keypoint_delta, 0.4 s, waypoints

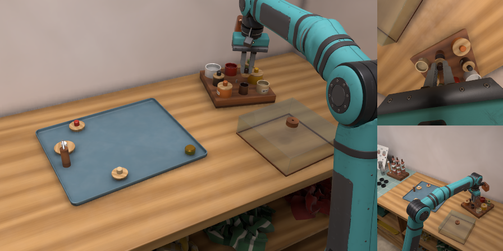R 219 623 1185, 0 100 0, -100 0 2, 15. Base. Camera 748, 3 59 81, 100 -4 0

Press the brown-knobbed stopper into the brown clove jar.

R501502501485500500515500500 B500500500
